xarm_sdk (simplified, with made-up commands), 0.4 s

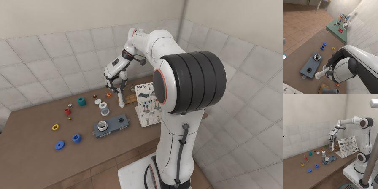R 526 52 277, 3 -2 -100, 4 100 -2, 11, tips 22 50 177, 34 82 178, 9 82 178, -14 61 79, -31 59 72. Base. Camera 16 124 737, 64 -28 -71, -40 -92 0
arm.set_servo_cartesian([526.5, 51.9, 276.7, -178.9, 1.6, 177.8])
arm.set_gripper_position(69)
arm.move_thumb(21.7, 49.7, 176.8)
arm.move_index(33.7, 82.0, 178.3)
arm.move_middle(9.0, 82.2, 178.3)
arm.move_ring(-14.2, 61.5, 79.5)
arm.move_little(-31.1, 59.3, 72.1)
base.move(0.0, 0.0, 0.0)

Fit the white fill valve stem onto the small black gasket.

arm.set_servo_cartesian([476.1, 85.3, 233.0, -179.5, -0.1, 211.4])
arm.set_gripper_position(1)
arm.move_thumb(23.5, 69.5, 170.5)
arm.move_index(31.7, 72.2, 175.0)
arm.move_middle(8.4, 71.4, 173.3)
arm.move_ring(-14.6, 61.1, 79.5)
arm.move_little(-30.4, 58.7, 72.7)
